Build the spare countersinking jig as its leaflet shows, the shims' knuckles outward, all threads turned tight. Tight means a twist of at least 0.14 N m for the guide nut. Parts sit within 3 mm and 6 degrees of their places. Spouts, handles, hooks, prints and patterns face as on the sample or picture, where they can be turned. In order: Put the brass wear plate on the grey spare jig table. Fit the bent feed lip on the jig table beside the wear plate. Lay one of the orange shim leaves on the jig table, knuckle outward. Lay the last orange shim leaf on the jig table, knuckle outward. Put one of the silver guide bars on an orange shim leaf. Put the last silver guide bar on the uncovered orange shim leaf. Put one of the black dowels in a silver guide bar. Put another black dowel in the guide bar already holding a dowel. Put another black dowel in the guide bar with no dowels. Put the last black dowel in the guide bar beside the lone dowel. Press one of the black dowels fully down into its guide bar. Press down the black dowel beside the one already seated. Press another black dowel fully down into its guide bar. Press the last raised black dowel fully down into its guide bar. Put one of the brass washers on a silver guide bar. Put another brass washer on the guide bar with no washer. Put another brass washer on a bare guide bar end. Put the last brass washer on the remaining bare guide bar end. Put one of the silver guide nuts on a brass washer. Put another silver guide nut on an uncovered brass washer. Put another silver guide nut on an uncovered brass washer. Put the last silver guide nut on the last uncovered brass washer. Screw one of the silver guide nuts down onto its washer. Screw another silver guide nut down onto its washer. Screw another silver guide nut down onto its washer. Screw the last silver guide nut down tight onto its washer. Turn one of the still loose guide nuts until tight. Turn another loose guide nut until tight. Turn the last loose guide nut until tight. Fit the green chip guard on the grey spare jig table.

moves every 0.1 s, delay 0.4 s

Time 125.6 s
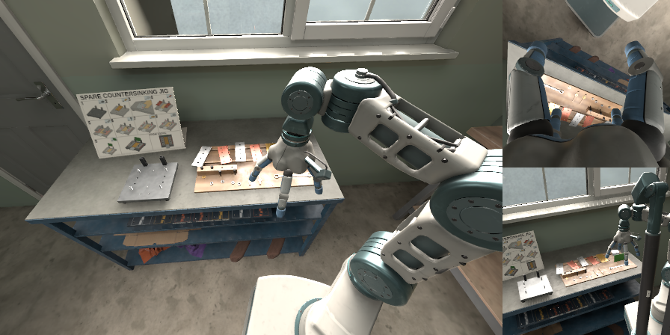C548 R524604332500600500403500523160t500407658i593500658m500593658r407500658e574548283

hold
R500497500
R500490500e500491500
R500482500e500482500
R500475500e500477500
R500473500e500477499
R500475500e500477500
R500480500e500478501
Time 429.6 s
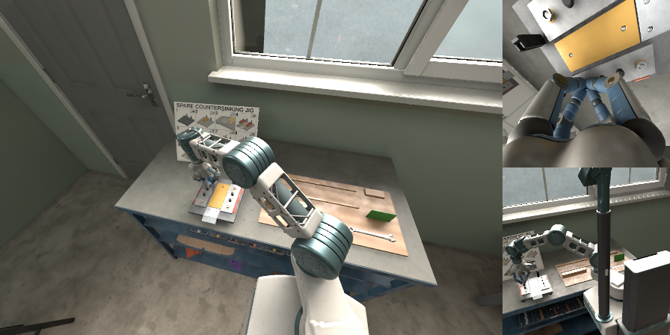C547 R452665381506599510401505512007t500487658i513500658m500513658r487500658e499580328

R501503500504557506500e502504501
R500503500504557506500t500503499m500495497
R501503501503557506500i497500499
R500504501503557506500
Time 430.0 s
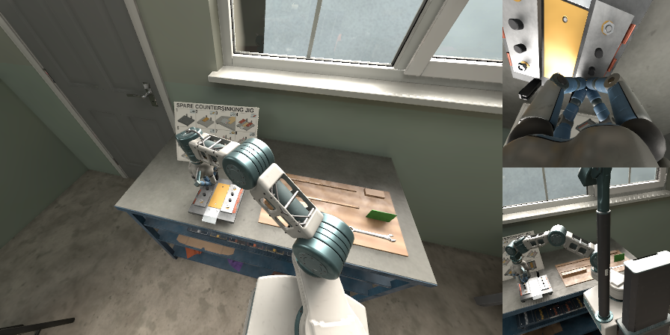C547 R452665381507599510440496580007t500487658i513500658m500513659r488500658e498580328

R500504501504556506500
R501503501504556505500e502505500
R501504501504557505500m500496498
R501504501504557506500i496500498r503500498
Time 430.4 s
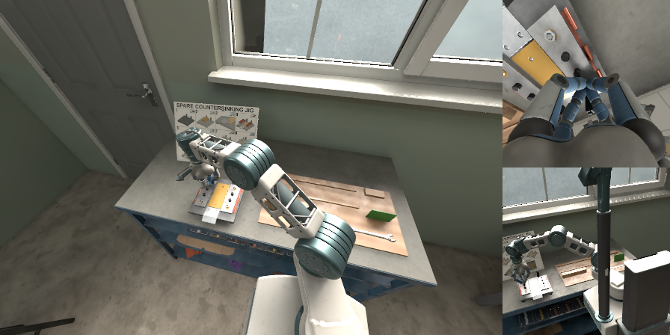C547 R452665381507599510518489598005t500488658i513500658m500512658r488500658e499581329

R501504501504557506500
R501504501504557506500
R501504501504557506500t500503498e502508501
R501504500504557505500
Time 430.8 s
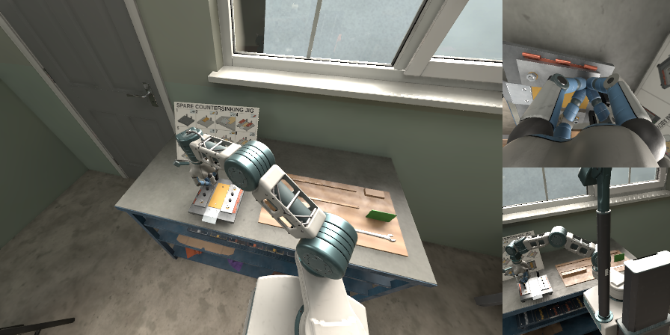C547 R452666381507599510578488562005t500488658i513500658m500512657r488500658e499583329

R501503500503553505500
R500504501502534503500m500497499
R501503501501514501500t500502499r503500499
hold
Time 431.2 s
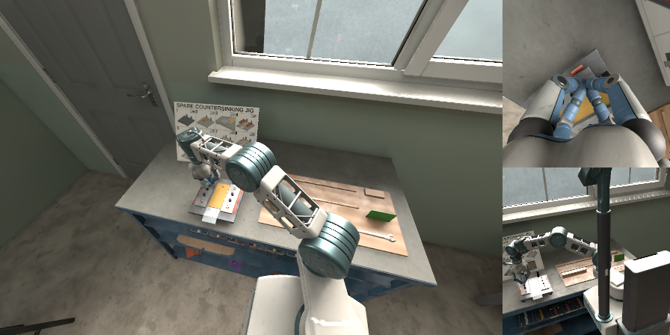C547 R452665381506599510597496475004t500488657i512500657m500511657r488500657e500585329

Ri498500499
Ri499500500
R500500500t500502500i499500500
R500497500499497500500i500500501m500498499
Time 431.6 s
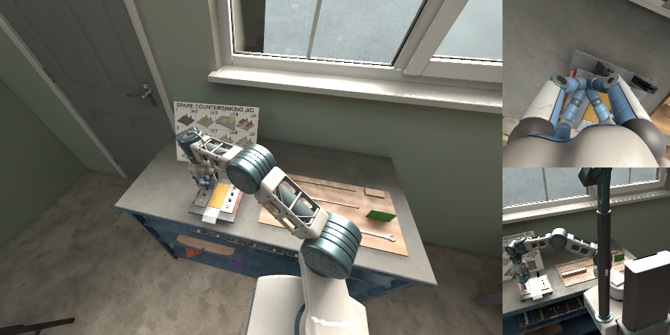C547 R452665381507599510579501439004t500488657i512500657m500511657r488500657e500586329

R500497500498478498500i499500500r502500499
R500498500497457496500t500501500i499500500m500499500r501500500
R500499499497447495500t500500499i499500499m500501500r501500500
R500499500496445495500t500500499r501500500
R501500500496444494500r501500500
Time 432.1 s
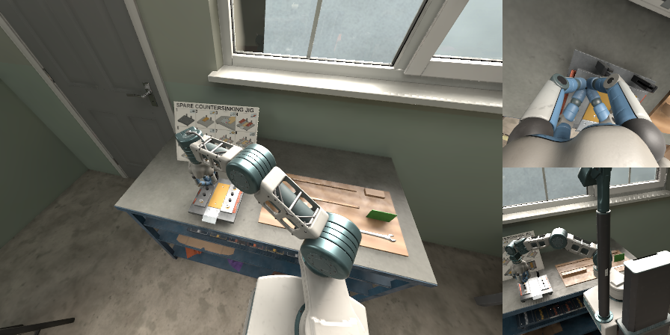C548 R452664381507599510582500443004t500488658i513500658m500512657r488500657e500585328

R500500500496444494500m500499500
R500500500496445495500m500499500
R500500500496445495500
R501500500496444494500
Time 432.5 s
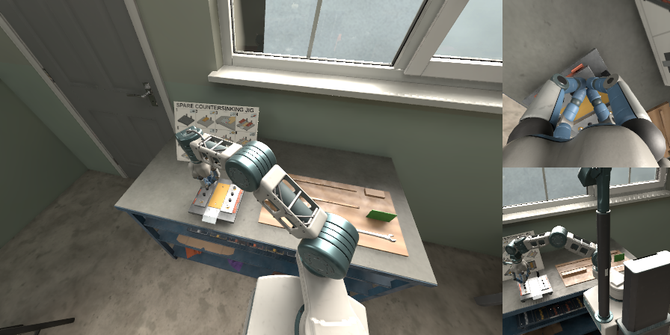C548 R452664381507599510600493506006t500488657i513500658m500513658r488500658e500582328

R499499499497444494500
R500500500496444495500e502499500
R501500500496445495500
R501500501496445494500
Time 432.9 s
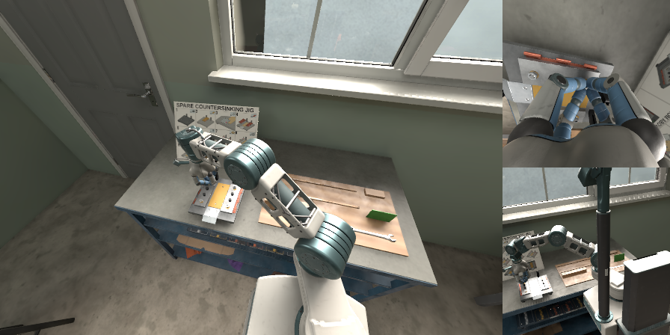C548 R452664381507599510563488577006t500488657i513500658m500513658r487500658e499581328

R499500499496444494500
R499500500496444494500
R501500501496445495500
R501500500496445495500
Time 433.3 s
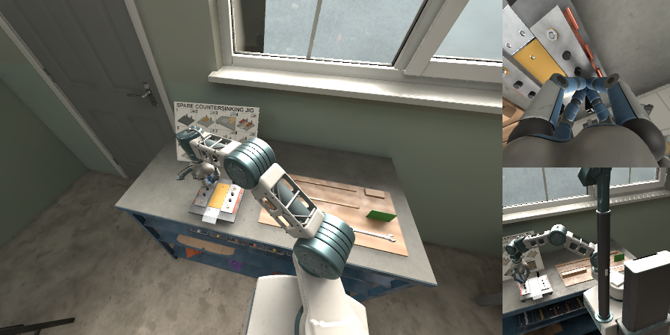C548 R452664381506599510486491599006t500488657i513500658m500513658r488500658e499580328

R500500499497444494500
R499499499497444494500e500501498
R500499500496445494500
R501500501496445494500
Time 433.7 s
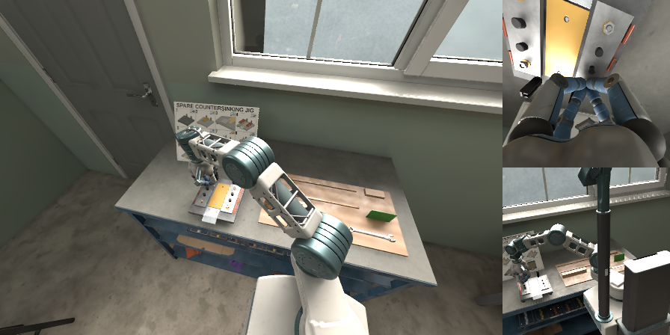C548 R452665381506599510413501549006t500488657i513500658m500513658r488500658e499579328

R500501500496444495500
R499500499496444495500
R501499500497445494500
R500500500497445494500
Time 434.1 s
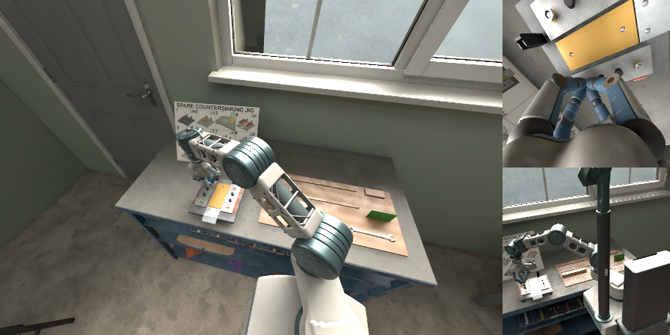C548 R452664381507599510402509480006t500488657i513500658m500513658r488500658e498579328

R500500500496445494500
R501500500496444495500
R500500500496448495500
R500503500498467497500
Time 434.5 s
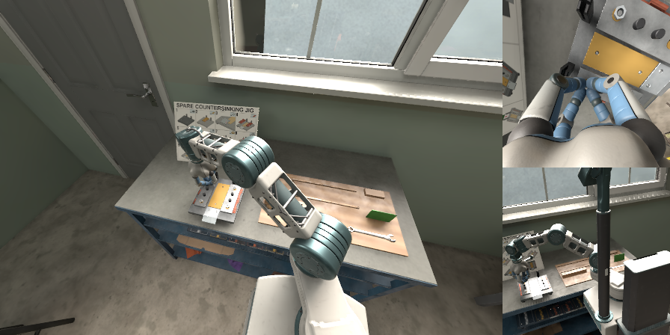C548 R452664381507599510449512415006t500488657i513500658m500513658r488500658e498579328

R500507500500491499500
R501506501502521502500e502505501
R501504501503543504500
R501504501503554505500t500501500r501500499
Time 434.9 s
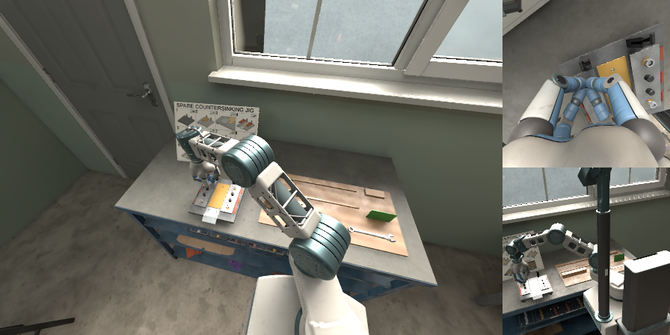C548 R452665381507599510532507406006t500488657i513500658m500513658r488500658e497578328

R501503501504557506500
R501503501504557506500m500498499
R501503500504557506500t500501500
R501503500503557506500i498500499r502500499
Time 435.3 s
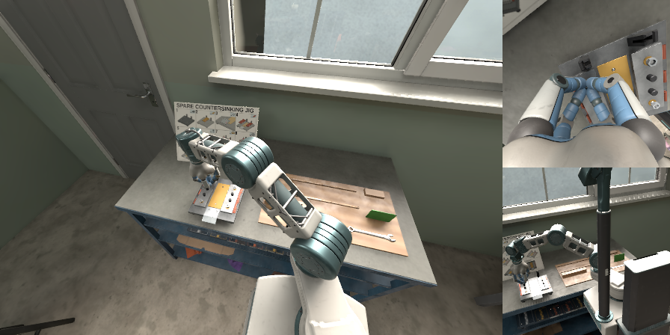C547 R452666381507599510497510401007t500487657i513500658m500513658r487500658e498580328

R501503500503557505500
R501503501503557505500m500497499e501505501
R500503501504557506500t500502500
R501503500504557506500
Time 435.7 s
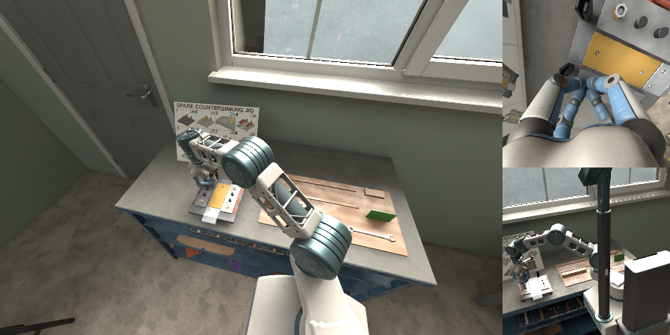C547 R452666381506599510432512428007t500487658i513500658m500513658r487500658e498579328

R500503500503557506500r503500498
R500503501503557505500t500502499i497500499m500496498
R500503501504557505500
R500503501504557506500m500495498
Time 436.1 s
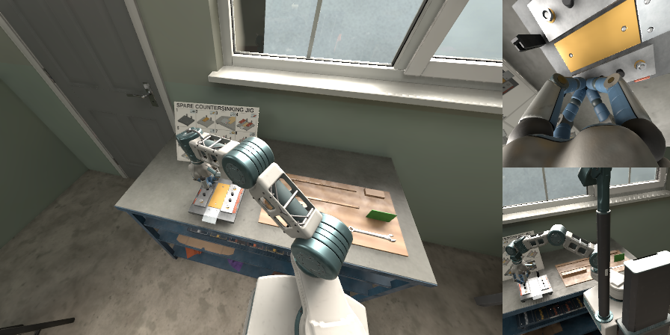C547 R452666381506599510401505511007t500487658i513500658m500513658r487500658e498579328

R501503501504556506500e503503501
R501503501504556506500r503500499
R501503501504557506500t500502498
R501503501504557506500i497500499
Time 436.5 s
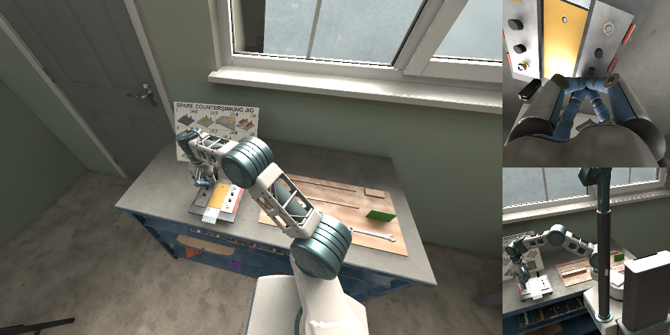C547 R452666381507599510440496580006t500488658i512500658m500513658r488500657e498579328

R501503501503557506500m500495498
R501503500503557506500r503500500
R501503500504557505500e501505500
R501503500504557505500m500496498
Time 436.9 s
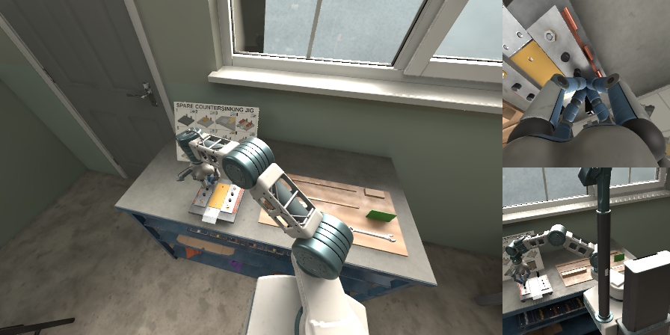C547 R452666381507599510507489599006t500488658i513500658m500513658r488500657e498580328

R501504501504557506500i496500498
R500504501504557506500t500503500
R500504501504557506500
R500504501504557506500i497500499
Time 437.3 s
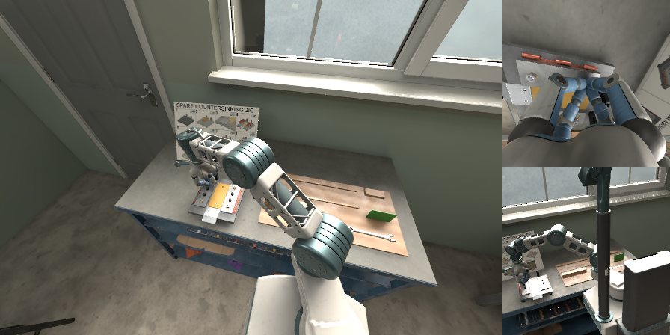C547 R452666381507599510578488562005t500488657i513500658m500512658r488500658e498580328

R501504501503553505500m500498499
R501504501502534503500t500502499
Ri498500499r503500498
R501504501500503500500i499500499m500498499
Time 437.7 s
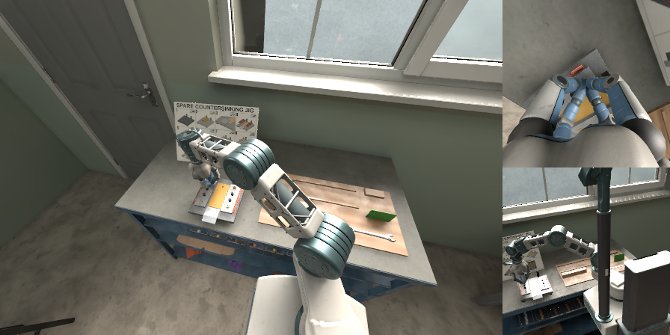C547 R452666381507599510599495484003t500488658i512500658m500511657r488500658e499581329

Rr502500498
R501503501
R501500500m500499499
R500497500500497500500t500501499
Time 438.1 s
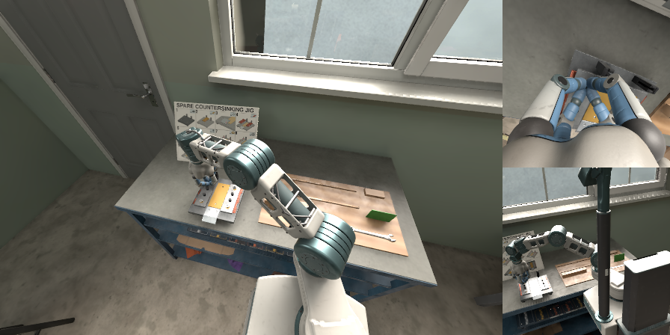C547 R452666381507599510579501439004t500488658i513500658m500511657r488500658e499581329

R500497500499478498500
R500498500497458496500i499500500m500500501r501500500
R500499499496447494500t500500499
R500500500496445494500t500499500
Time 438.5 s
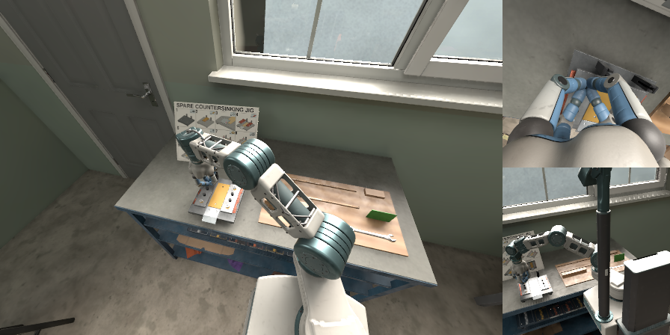C548 R452665381507599510580501439004t500488658i513500658m500511657r488500657e499581328

R500500500496444495500r501500500
R500500500496444495500m500500499
R500500500497444495500t500501500
R500500500497445494500e501503499
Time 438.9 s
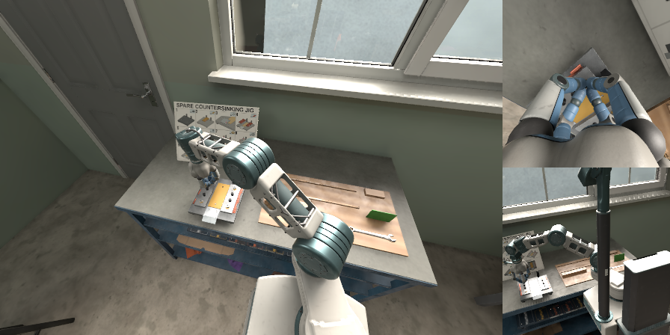C548 R452665381507599510600492506006t500488657i513500658m500512658r487500658e498580328

R500499500496445494500
R501500500496445494500
R500500500496444495500m500499500
R500500499496444494500
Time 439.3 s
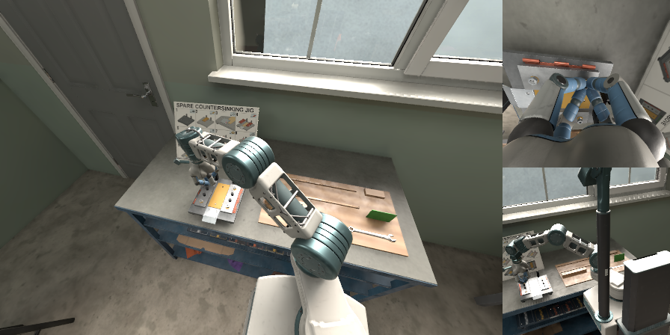C548 R452665381507599511563488577006t500487658i513500658m500513657r487500658e499580328

R501500500496445494500
R500500500496445494500
R500499500496444495500
R500499500496444495500
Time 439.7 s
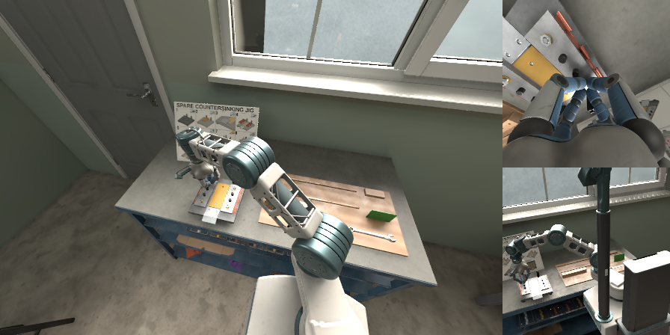C548 R452665381507599510486491599006t500488658i513500658m500513658r487500658e498579328

R501500500496445494500
R500501500497445494500
R500500500497444494500
R500499500496444494500
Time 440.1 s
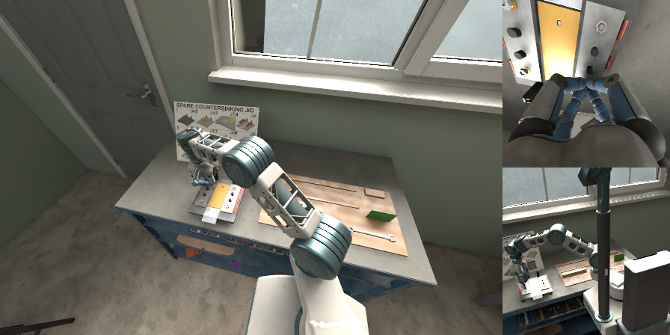C548 R452665381506599510424498565006t500488658i513500658m500513658r487500658e498579328

R500500500496445494500
R499501500496445495500
R500500500496444495500e502502501
R501499500496444494500
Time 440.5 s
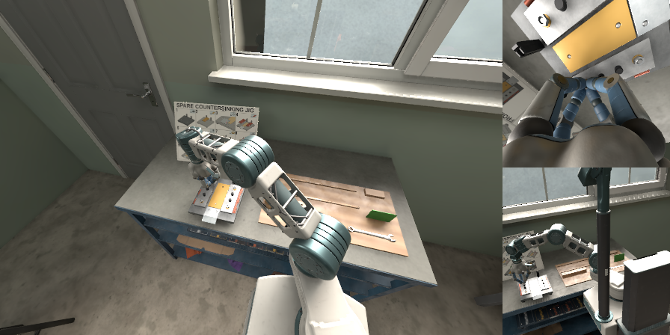C548 R452665381507599510401508490006t500488658i513500658m500513658r487500658e498578328

R501500500497445494500
R499500499497445495500
R500500499496444495500
R500500500496448495500
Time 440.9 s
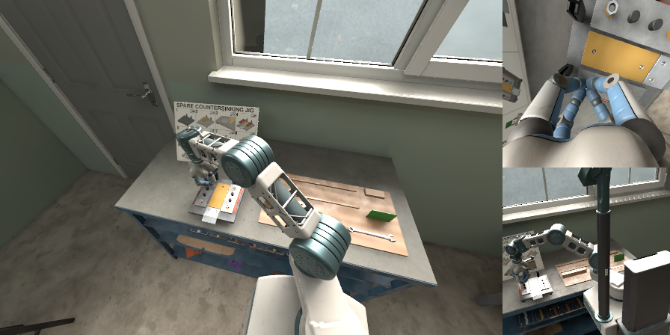C548 R452665381507599510440512420006t500488658i513500658m500513658r487500658e498578328

R500504500498467496500
R501507501500491499500
R501505501502521502500
R501503501503544504500
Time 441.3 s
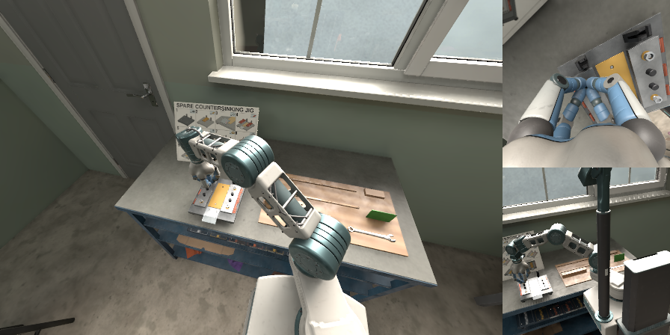C548 R452665381507599509526507404006t500488658i513500658m500513658r487500658e498578328

R501504501503554505500e502504501
R501503500504556506500i498500499e503504501
R501503500504557506500
R501503500504557506500m500498499r502500499
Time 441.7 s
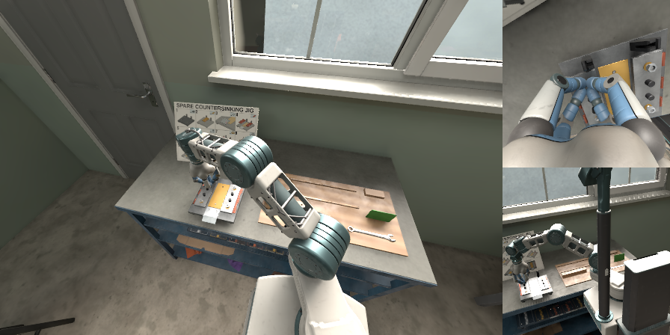C547 R452666381507599510506510401006t500488658i513500658m500513658r487500658e497579328

R501503501503557506500
R501503501503557506500t500501500i497500499
R501503501503557505500
R501503500504557505500m500497499
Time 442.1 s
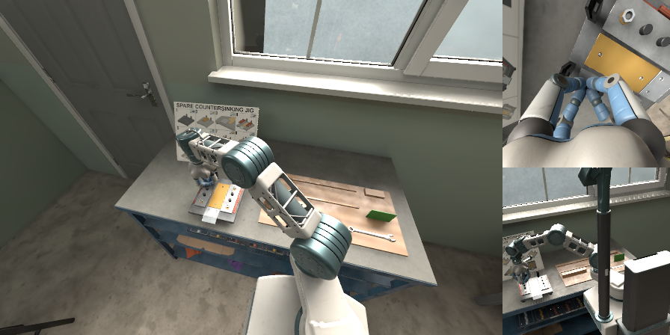C547 R452666381507599510440512421006t500487658i513500658m500513658r487500658e498579328

R500503500504557506500t500502499i497500498r503500498
R501503500504557506500
R501503501503557506500i496500498
R500503501503557506500e501503502
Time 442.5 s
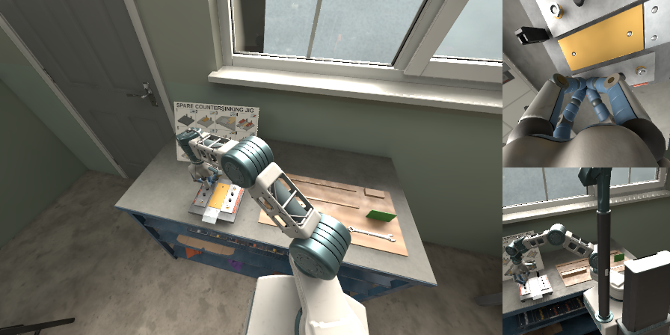C547 R452666381507599510401508491006t500487658i513500658m500513658r487500658e498579328

R501503500504557506500r503500499
R501503500504557506500m500496499
R500503501503557506500
R501503501503557506500m500496498
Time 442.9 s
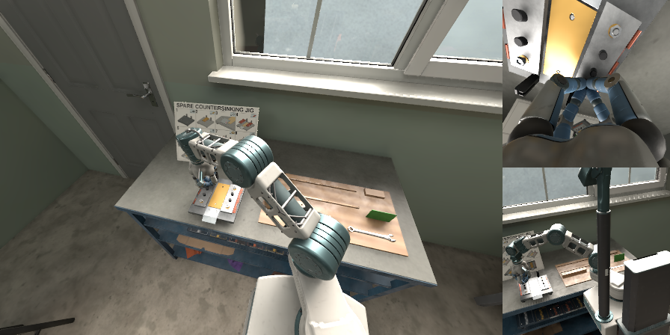C547 R452666381507599510425498566006t500488658i513500657m500513658r487500657e497578328

R501503500504557505500i495500498e501504500
R501503500504557505500i495500499m500496498
R501503501503556506500
R501503501504557506500r504500499
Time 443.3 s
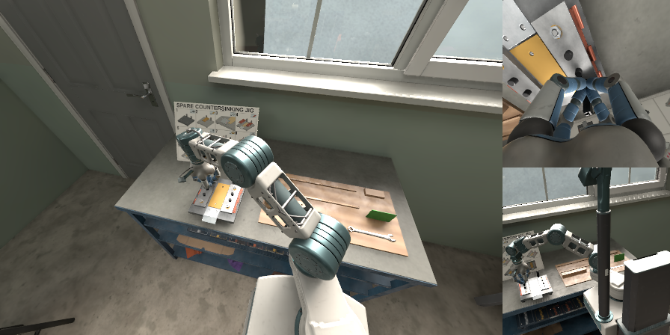C547 R452666381506599510498490599006t500488658i513500657m500513658r487500657e498579328

R501503501504557506500i495500498
R501504500504557506500
R501504500503557506500
R501504501503557505500i495500497
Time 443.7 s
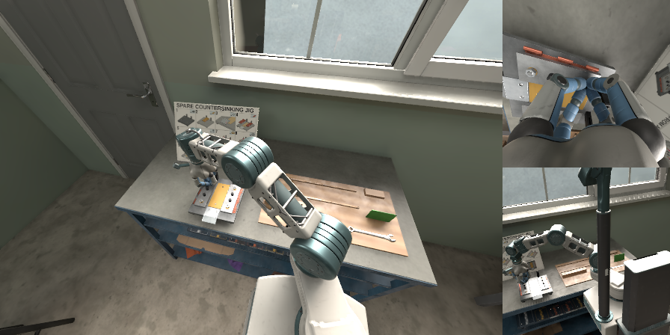C547 R452666381507599510571488569005t500488658i513500658m500512658r487500657e498579328

R501504501503557505500t500502499m500497498
R501504500504553505500
R501504500503534503500e502503499
R501504501501514501500
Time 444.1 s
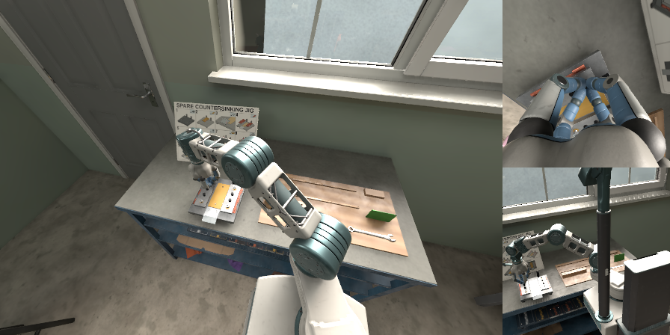C547 R452666381506599510600494495005t500488658i512500658m500512658r488500658e498579328

hold
R501504501
R501503501
R501500500m500498499
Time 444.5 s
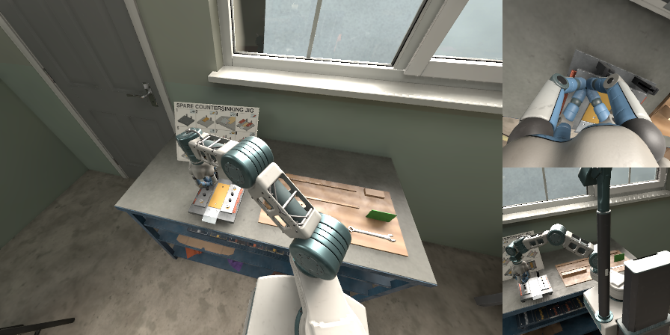C547 R452666381507599510580501440005t500488657i512500657m500512657r488500658e498579328

R500497500500497500500i496500498
R500497500498478498500t500501500i498500499m500499500
R501498500497458496500i500500499m500500501r501500499
R500499500496447495500t500501500i501500500r500500499
R500499500496444494500t500500499
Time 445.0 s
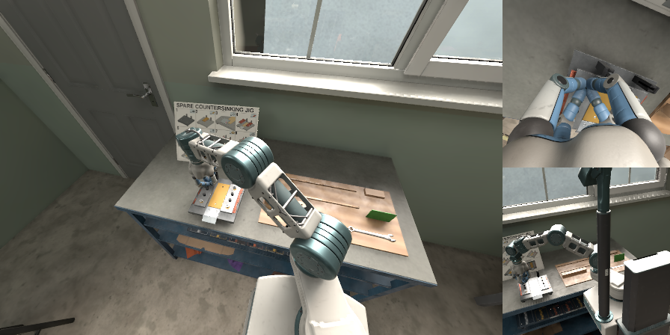C548 R452666381507599510579501439005t500488657i512500657m500512657r488500658e498579328

R500500500497444494500
R500500500496445495500i499500500r501500500
R500500500496445495500t500501500
R500500500496444494500
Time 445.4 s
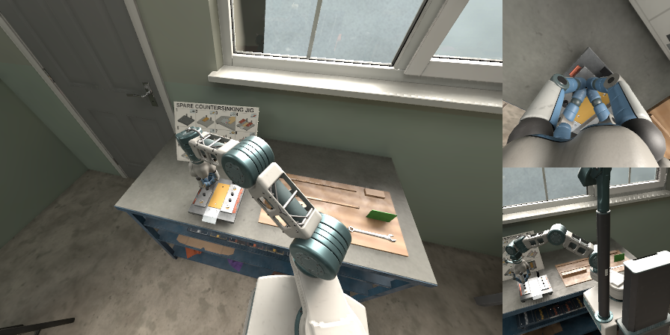C548 R452665381507599510599495486006t500488658i513500657m500513658r488500658e498579328

R500500500496444494500t500501500
R500500500496445495500
R501500501496445495500
R501500500496444494500
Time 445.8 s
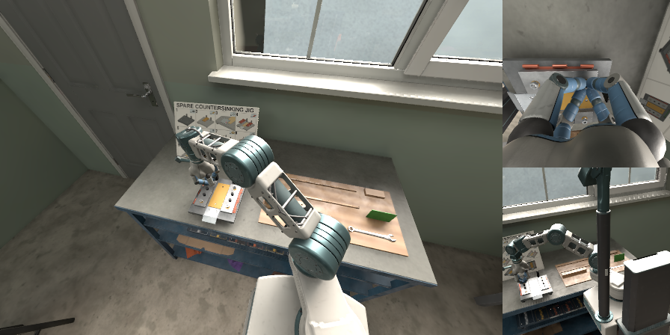C548 R452665381507599510577489562006t500487657i513500658m500513658r487500658e498578328

R500500499497444494500
R500500499496445495500
R500499500496445495500
R500500501496444494500
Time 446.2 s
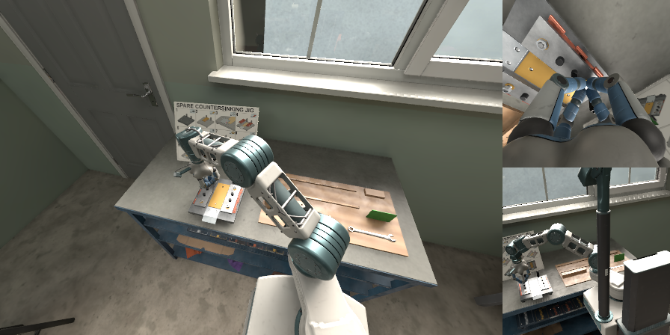C548 R452665381507599510496490599006t500488658i513500658m500513658r487500658e497578328

R500500500497444494500e501504500
R500500499496445494500
R501500500496445494500
R499500500496444494500
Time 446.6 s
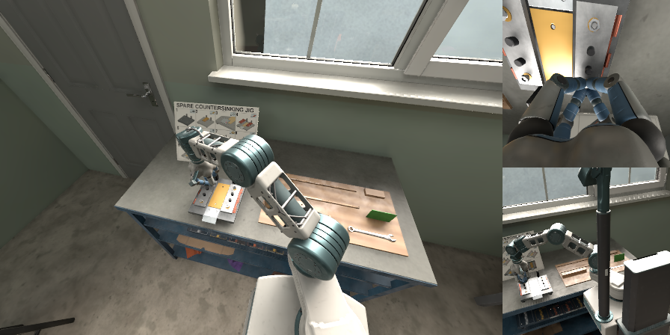C548 R452665381506599510424498566006t500488658i513500658m500513658r487500658e497578328

R499500499496444495500
R501500500496445495500
R502500501497445495500
R500500500497444494500
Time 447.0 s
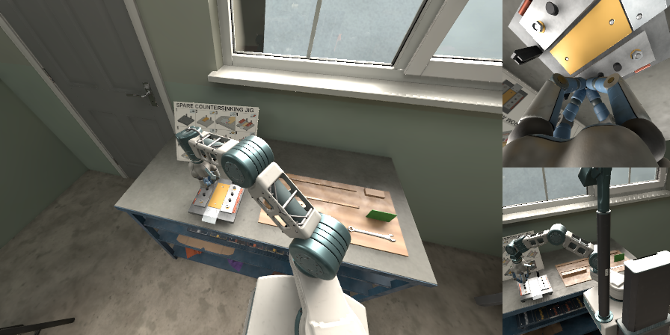C548 R452665381507599510400507500006t500488658i513500658m500513658r487500658e498578328

R500499500496444494500
R500500500496445494500
R500500500496445495500
R500501499497448495500
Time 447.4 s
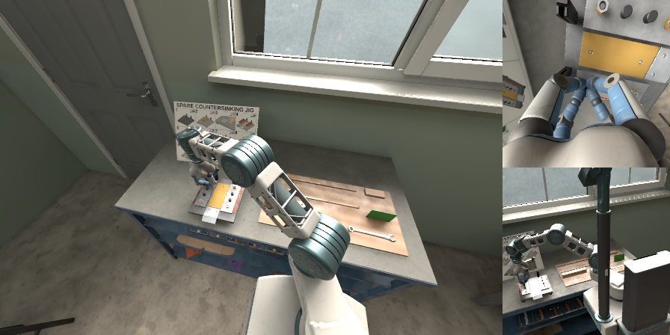C548 R452665381506599510440512421006t500488658i513500658m500513658r487500658e498578328

R500503500498467497500
R500506501499491499500
R501505501501520502500
R501504500503543504500m500499499
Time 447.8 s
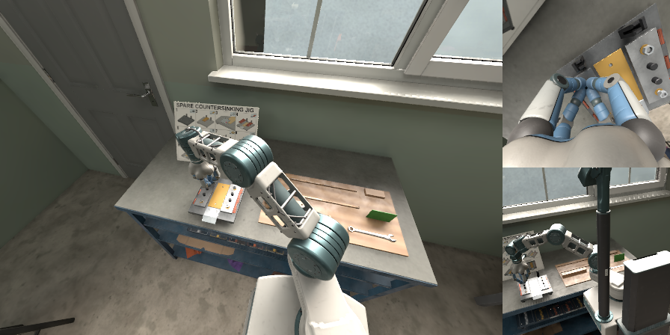C548 R452665381507599510517508402006t500488658i513500658m500513658r487500658e497578328

R501504501504555505500e501503501
R501503501504557506500e502503502
R501503500504557506500m500498499
R501503500504557506500
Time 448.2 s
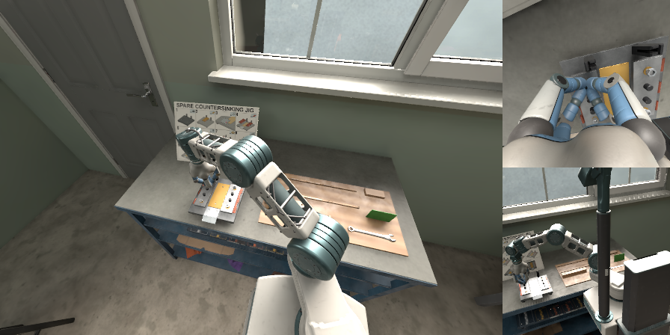C547 R452666381507599510517509402006t500488657i513500658m500513658r487500658e497578328

R500503500503557505500t500501500
R501503501503557505500i498500500m500498499r502500499
R501503501504557506500
R501503500504557506500i497500499m500497499
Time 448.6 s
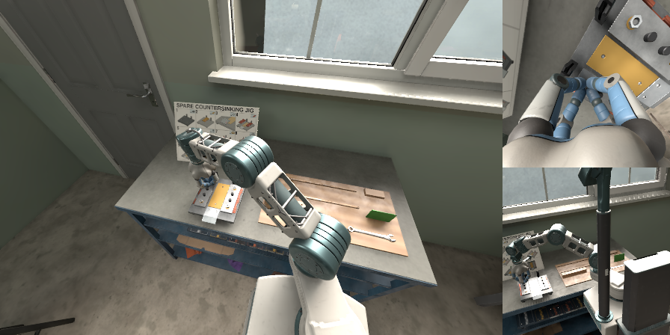C547 R452666381506599510439512421006t500487657i513500658m500513658r487500658e498578328

R501503500503557506500e502504502
R500503501503557505500m500497498
R501503501504557505500t500502499r503500498
R501503500504557506500
